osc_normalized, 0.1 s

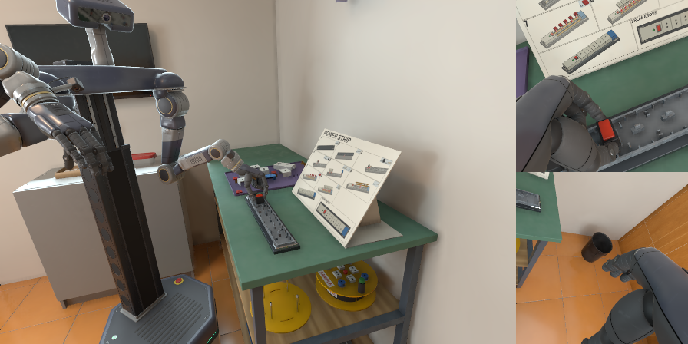R 321 -262 313, 0 0 -100, 99 17 0, 96, tips 15 -12 123, 21 106 124, 4 106 125, -13 107 122, -28 104 102. L 441 238 48, 30 -24 -92, -71 -70 -5, 13, tips 15 -27 124, 15 -66 125, 6 -45 63, -10 -43 56, -22 -42 51. Base. Camera 911 -516 454, -50 80 -33, 86 51 -6

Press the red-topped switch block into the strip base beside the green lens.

[0.000, 0.000, 0.000, 0.000, 0.000, 0.000, -1.00, 0.000, 0.000, 0.000, 0.000, 0.000, 0.000, 0.000, 0.000, 0.000, 0.000, 0.000, 0.000, 0.000, 0.000, 0.000, -0.002, 0.000, 0.003, 0.000, 0.000, 0.000, 0.99, 0.000, 0.000, 0.000, 0.000, 0.000, 0.000, 0.000, 0.000, 0.000, 0.000, 0.000, 0.000, 0.000, 0.000, 0.000, 0.000, 0.000, 0.000]
